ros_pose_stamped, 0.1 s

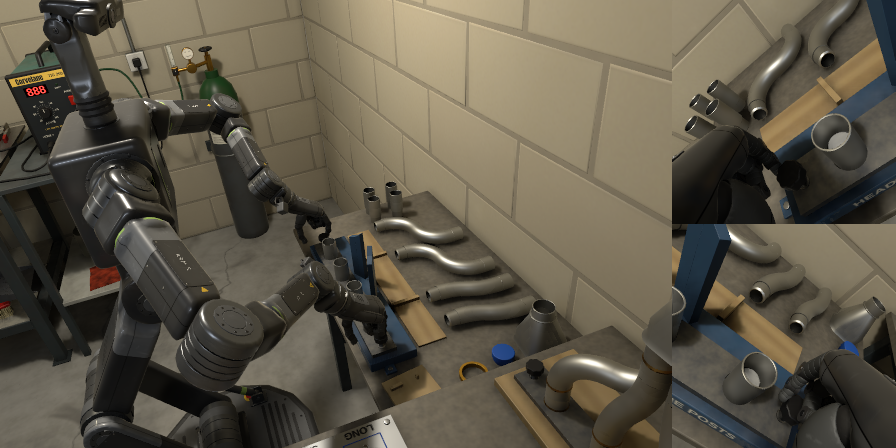R 393 -277 68, 0 1 -100, 100 1 0, 31, tips 15 14 124, 18 77 125, 6 43 74, -10 40 66, -21 39 60. L 396 154 67, 0 0 -100, -100 -1 0, 33, tips 15 -14 124, 13 -82 125, 7 -43 74, -10 -40 66, -22 -40 59. Base. Camera 179 -1061 876, 19 82 -53, 94 -31 -13
right_pose: {position: {x: 0.3934, y: -0.2775, z: 0.0679}, orientation: {x: -0.704, y: -0.710, z: -0.003, w: 0.004}}
right_gripper: {position: 0.0312}
right_thumb: {thumb_x: 0.0151, thumb_y: 0.0140, thumb_z: 0.1242}
right_index: {index_x: 0.0179, index_y: 0.0772, index_z: 0.1252}
right_middle: {middle_x: 0.0061, middle_y: 0.0432, middle_z: 0.0744}
right_ring: {ring_x: -0.0099, ring_y: 0.0401, ring_z: 0.0659}
right_little: {little_x: -0.0212, little_y: 0.0387, little_z: 0.0599}
left_pose: {position: {x: 0.3963, y: 0.1544, z: 0.0665}, orientation: {x: -0.710, y: 0.705, z: 0.000, w: 0.003}}
left_gripper: {position: 0.0335}
left_thumb: {thumb_x: 0.0149, thumb_y: -0.0143, thumb_z: 0.1243}
left_index: {index_x: 0.0131, index_y: -0.0821, index_z: 0.1249}
left_middle: {middle_x: 0.0067, middle_y: -0.0435, middle_z: 0.0738}
left_ring: {ring_x: -0.0098, ring_y: -0.0405, ring_z: 0.0661}
left_little: {little_x: -0.0217, little_y: -0.0396, little_z: 0.0591}
base: {forward: 0.0000, left: 0.0000, turn_left: 0.000}

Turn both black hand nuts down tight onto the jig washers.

right_pose: {position: {x: 0.3900, y: -0.3057, z: 0.0663}, orientation: {x: -0.709, y: -0.705, z: 0.000, w: 0.000}}
right_gripper: {position: 0.0342}
right_thumb: {thumb_x: 0.0151, thumb_y: 0.0139, thumb_z: 0.1242}
right_index: {index_x: 0.0156, index_y: 0.0835, index_z: 0.1252}
right_middle: {middle_x: 0.0061, middle_y: 0.0432, middle_z: 0.0745}
right_ring: {ring_x: -0.0100, ring_y: 0.0404, ring_z: 0.0655}
right_little: {little_x: -0.0209, little_y: 0.0386, little_z: 0.0600}
left_pose: {position: {x: 0.3904, y: 0.1316, z: 0.0667}, orientation: {x: -0.708, y: 0.706, z: 0.000, w: 0.002}}
left_gripper: {position: 0.0338}
left_thumb: {thumb_x: 0.0151, thumb_y: -0.0135, thumb_z: 0.1242}
left_index: {index_x: 0.0144, index_y: -0.0821, index_z: 0.1250}
left_middle: {middle_x: 0.0067, middle_y: -0.0435, middle_z: 0.0739}
left_ring: {ring_x: -0.0098, ring_y: -0.0406, ring_z: 0.0656}
left_little: {little_x: -0.0215, little_y: -0.0396, little_z: 0.0591}
base: {forward: 0.0002, left: -0.0001, turn_left: -0.001}
